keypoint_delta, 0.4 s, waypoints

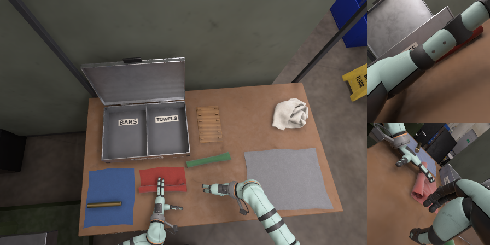R 122 974 41, -24 97 5, -96 -24 17, 40, tips 13 13 104, 18 65 106, 4 65 105. L -86 1072 26, 17 86 48, 16 45 -88, 81, tips 103 -4 28, 23 -121 81, 7 -132 82. Base. Camera 1891, 0 94 35, 100 0 0

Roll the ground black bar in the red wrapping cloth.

R500500501505502496496500500t500500500i500501499m500500499 L501503501500500497500502498t500501499i500500500m490506506 B500499500
